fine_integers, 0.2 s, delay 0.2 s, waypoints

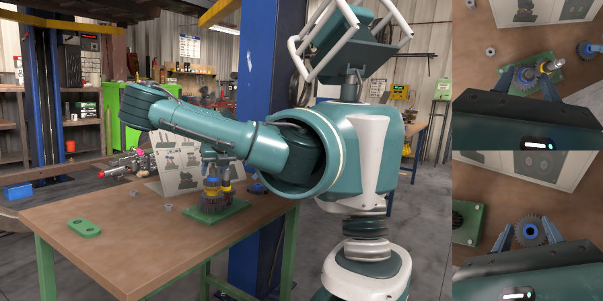R 438 -273 932, 55 20 -81, 35 -94 0, 58. L 422 25 1011, 48 -31 -82, -54 -84 0, 53. Base. Camera -213 778 1305, 60 -77 -22, -78 -62 4
43843,-27284,93179,-28506,-5114,-9181,5846,42214,2527,101130,27284,-8099,8653,5345,0,0,0

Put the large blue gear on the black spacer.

43811,-27340,93208,-28510,-5104,-9182,5846,41163,11890,104244,23098,-16588,5275,5345,37,-20,9
